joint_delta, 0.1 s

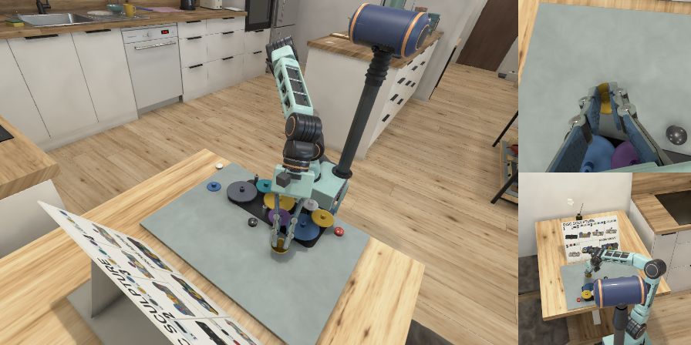R joints -114 -26 -82 113 140 -47 27, 512 135 831, 43 17 -89, 35 -94 -1, 15. Torso joints 55. Base. Camera 931 282 1372, -69 -38 -61, -54 84 9

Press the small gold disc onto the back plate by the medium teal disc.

R518497540460519446483485
